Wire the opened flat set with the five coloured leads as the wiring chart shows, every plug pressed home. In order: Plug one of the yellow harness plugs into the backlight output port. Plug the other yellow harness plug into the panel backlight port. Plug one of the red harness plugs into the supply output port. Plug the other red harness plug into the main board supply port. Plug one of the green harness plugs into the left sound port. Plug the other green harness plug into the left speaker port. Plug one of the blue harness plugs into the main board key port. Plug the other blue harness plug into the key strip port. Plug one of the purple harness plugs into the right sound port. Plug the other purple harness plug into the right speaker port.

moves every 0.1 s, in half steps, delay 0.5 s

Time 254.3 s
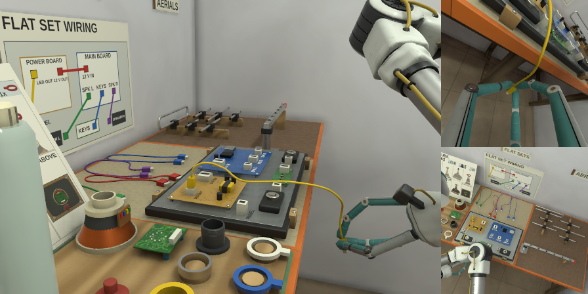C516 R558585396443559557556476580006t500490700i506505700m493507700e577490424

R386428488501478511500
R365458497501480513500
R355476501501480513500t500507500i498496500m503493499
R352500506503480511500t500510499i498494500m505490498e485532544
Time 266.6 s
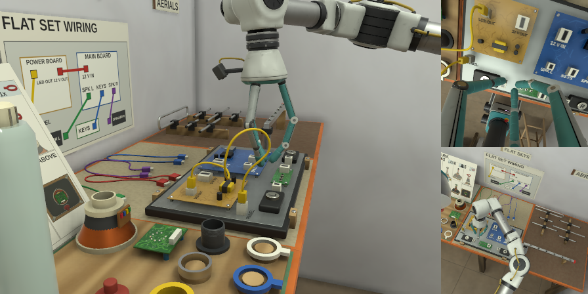C516 R523554417508600495554500584017t500473699i508504700m493504699e590489472

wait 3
B503500500
B513500500
B526500500
B540500500
B551500500
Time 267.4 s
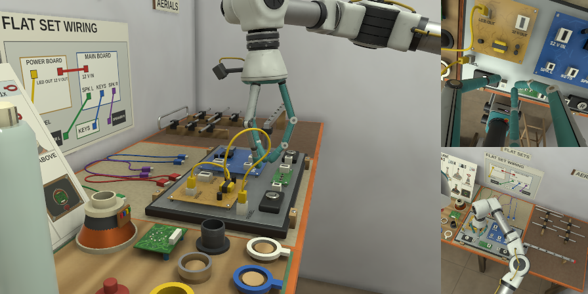C516 R523554417508600495554500584021t500462699i506503700m494503699e590489472

B559500500
B563500500
B563500499
B560500499
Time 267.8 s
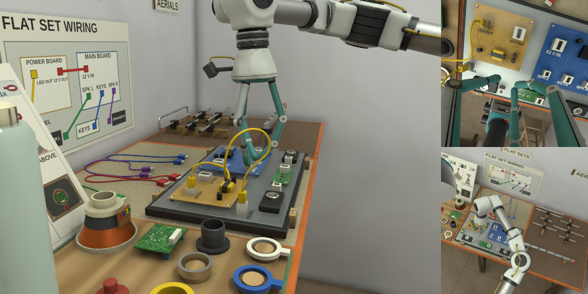C516 R516554419507600495554500584021t500462699i506503700m494503699e585489474

B554500500
B544500501
B531500500
B517500500
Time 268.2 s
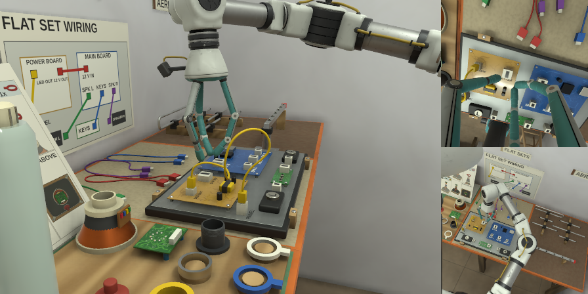C516 R492554428508600495554500584021t500462699i506503700m494503699e563489481

hold
hold
hold
hold
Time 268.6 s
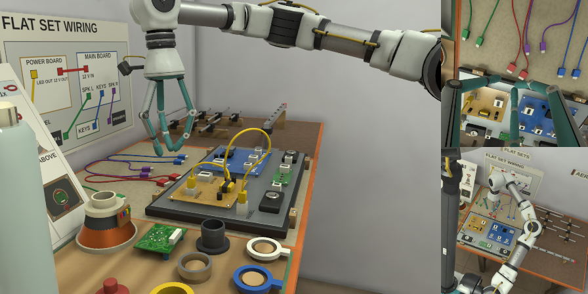C516 R472555435508600495554500584021t500462699i506503700m494503699e542489489

R499524498
R499548498501500502500
R498572500
R496578499
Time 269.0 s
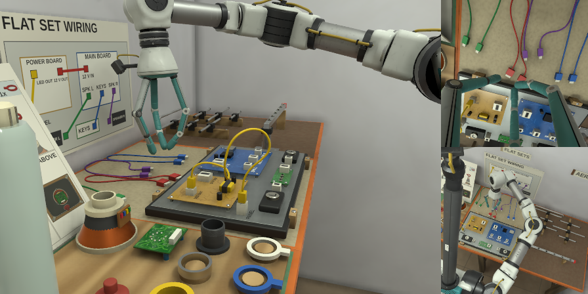C516 R470554436508600495554500584021t500462699i506503700m494503699e538489491

R498570500
R500558498
R500544498
R500530498
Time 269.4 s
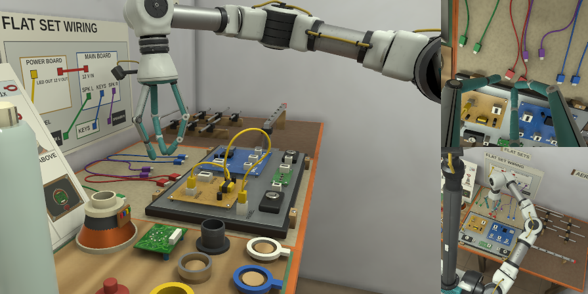C516 R470559436507600495554500584021t500462699i506503700m494503699e537490491

R501518496
R503508497
hold
Ri499500500
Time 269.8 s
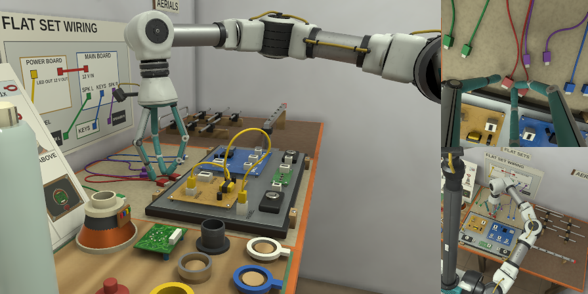C516 R469570436507600495554500584021t500462699i506503700m494503699e537496492

hold
Ri498501500
hold
Ri497501499
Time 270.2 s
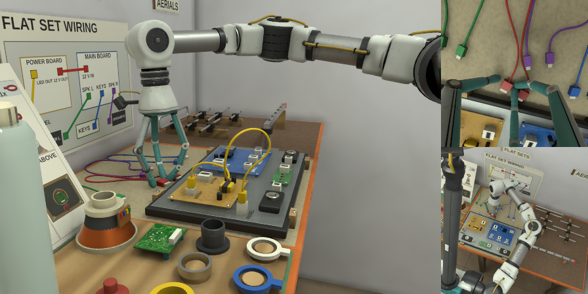C516 R469573436507600495554500584021t500462699i506503700m494503699e537498492

R502502499i496502499
hold
Ri498501500
Ri499501501
Ri500501501
Ri501501502
Ri502501502
Rt500513500
Rt500512501i503501502
Rt500512501i504501501
Rt500512500i505501501
R500502498t500514499
Rt500516498i504499500m501497500
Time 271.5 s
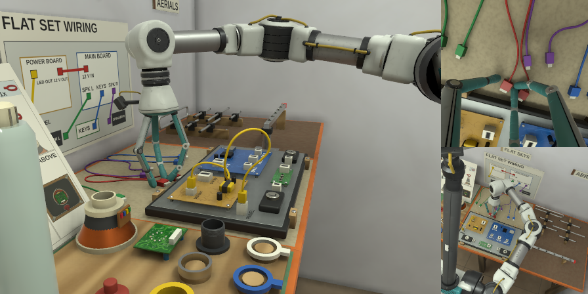C516 R469573436506600495554500584021t500462699i505503700m494503700e537498492

Rt500518496i502497499m501494499
Rt500521494i500494498m501491498
Rt500522493i496491497m502487497
Rt500522493i494495499m505481495
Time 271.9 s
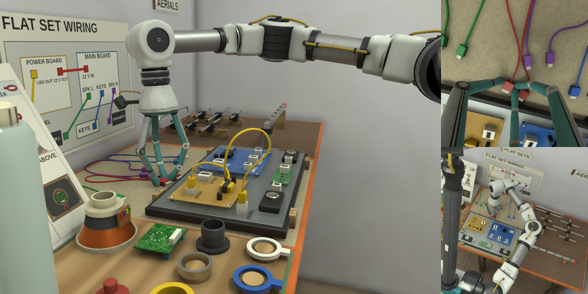C516 R469573436506600495554501584015t500474701i506504700m494505700e537498492

R502502500502500500500
hold
Rt500506498i495502499m506491497
Rt500509498i493503499m509486496
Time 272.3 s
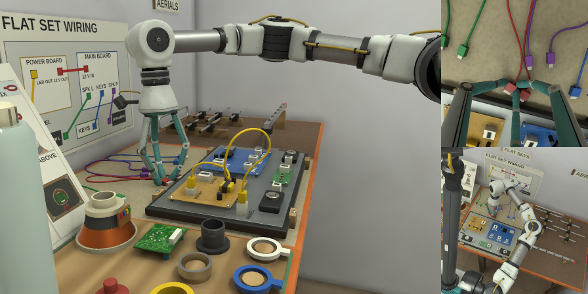C516 R469573436506600495554501584014t500481701i509503699m492509701e537498492

Rt500512497i491504499m512482494
R502498499t500516495i490504498m512479492
R502482499t500520494i489504497m511476491
R505460497500498500500t500521493
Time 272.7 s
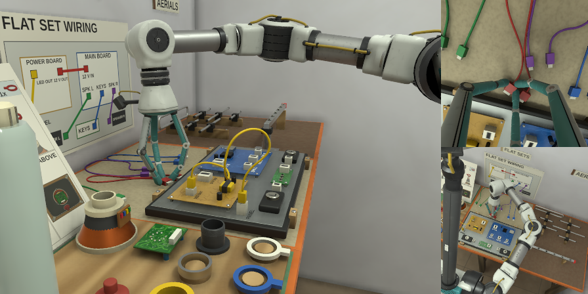C516 R469573436506600495554501584013t500481700i508502700m491508701e537498492

R507442496491486504500
R514436495483470508500t500505499i506493501m513493496
R517446496476456515500t500505499i512489501m519492494
R519456497470446519500t500508499i513490501
